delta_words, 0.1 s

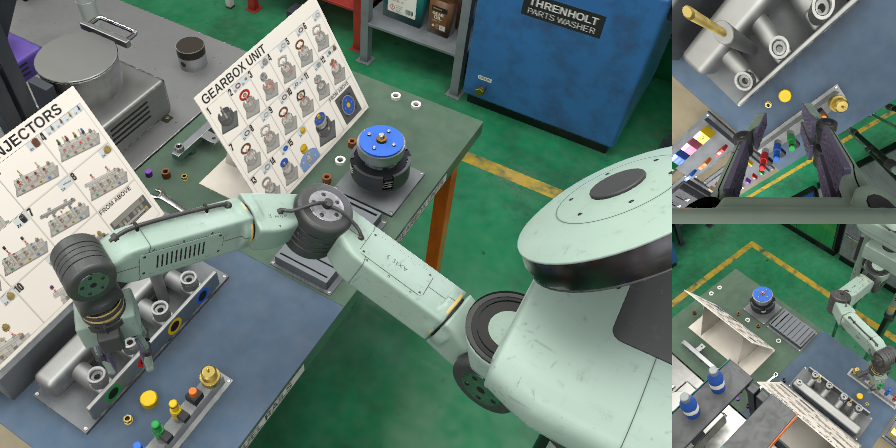R -343 990 555, 0 100 0, 95 0 30, 44. Base. Camera 1143, -1 77 64, 100 1 0

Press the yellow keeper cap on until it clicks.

R down 27 away 1 tipaway 0
